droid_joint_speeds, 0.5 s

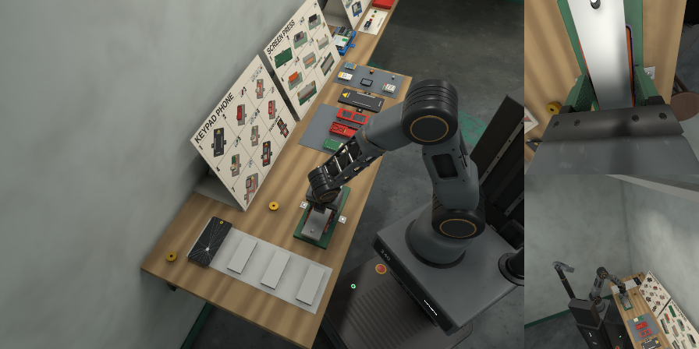R joints 47 21 134 -36 33 -50, 230 -269 43, -27 -18 -95, -56 83 0, 65. Torso joints 513. Base. Camera 701 209 1035, -29 -54 -79, -86 50 -2

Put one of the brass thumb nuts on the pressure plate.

[0.02, -0.08, -0.12, 0.23, 0.03, -0.26, 0.49, 0.000, 0.000, 0.000, 0.000]
